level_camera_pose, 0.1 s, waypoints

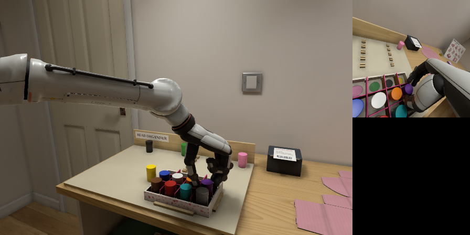R 84 328 590, 0 100 0, 94 0 33, 41, tips 21 34 176, 33 98 178, 9 96 178, -14 58 92, -31 56 84. Base. Camera 410, -1 22 98, 100 2 0
R521582398500600500594500533041t500500500i500500500m500500500r500500500l500500500 B500500500

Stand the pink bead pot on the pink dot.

R521574398500600500594500534039t500501500i501498500r500499502
